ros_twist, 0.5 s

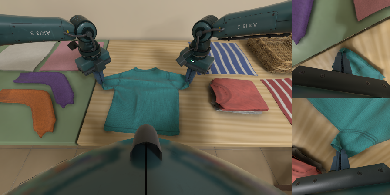R 515 -178 23, 0 -1 -100, 64 77 -1, 3. L 510 188 25, -1 1 -100, 75 -66 -2, 3. Base. Head 0 52. Camera 104 0 427, 62 0 -79, 0 -100 0

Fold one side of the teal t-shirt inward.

right_twist: {linear: {x: -0.002, y: -0.002, z: 0.000}, angular: {x: 0.00, y: 0.00, z: -0.02}}
right_gripper: {position: 0.005}
left_twist: {linear: {x: 0.011, y: 0.000, z: -0.002}, angular: {x: 0.02, y: 0.00, z: -0.02}}
left_gripper: {position: 0.000}
cmd_vel: {linear: {x: 0.000, y: 0.000}, angular: {z: 0.000}}
head: {pan: 0.00, tilt: 0.00}
